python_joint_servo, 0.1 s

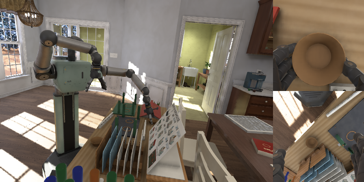R joints 139 5 -104 103 -68 45 101, 408 52 386, 0 0 -100, 0 100 0, 126, tips 0 -75 145, 23 74 147, 0 74 147, -23 74 147. L joints 91 66 -121 76 -49 -9 -128, 564 600 26, 26 22 -94, 65 -76 0, 75, tips 0 49 145, 23 -46 147, 0 -44 147, -23 -34 146. Torso joints 675. Base. Camera 1441 -510 709, -69 67 -27, 68 73 9
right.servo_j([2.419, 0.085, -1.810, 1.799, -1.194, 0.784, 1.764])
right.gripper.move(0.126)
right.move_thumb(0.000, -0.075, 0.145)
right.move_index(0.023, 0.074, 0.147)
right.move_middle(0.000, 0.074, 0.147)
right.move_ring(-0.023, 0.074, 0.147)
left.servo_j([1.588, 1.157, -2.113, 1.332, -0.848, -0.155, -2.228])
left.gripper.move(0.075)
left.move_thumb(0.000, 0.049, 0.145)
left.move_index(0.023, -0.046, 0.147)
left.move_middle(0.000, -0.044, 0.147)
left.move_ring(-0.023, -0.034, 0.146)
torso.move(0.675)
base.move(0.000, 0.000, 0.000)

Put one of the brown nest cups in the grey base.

right.servo_j([2.419, 0.086, -1.809, 1.801, -1.194, 0.783, 1.765])
left.servo_j([1.636, 1.181, -2.098, 1.366, -0.904, -0.165, -2.231])
left.gripper.move(0.061)
left.move_thumb(0.000, 0.036, 0.145)
left.move_index(0.023, -0.032, 0.146)
left.move_middle(0.000, -0.033, 0.146)
left.move_ring(-0.023, -0.033, 0.146)
